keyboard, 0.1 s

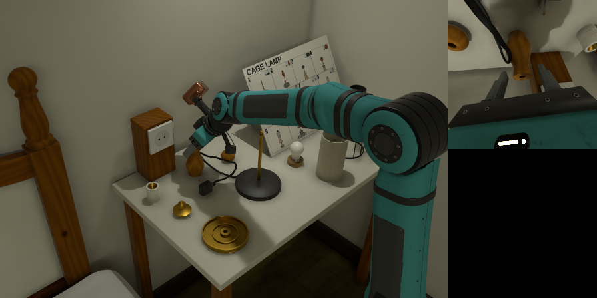R -83 844 1150, -48 82 31, -55 -1 -84, 62. Camera 938, 0 59 81, 100 -1 0

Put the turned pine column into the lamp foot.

> r1 x40
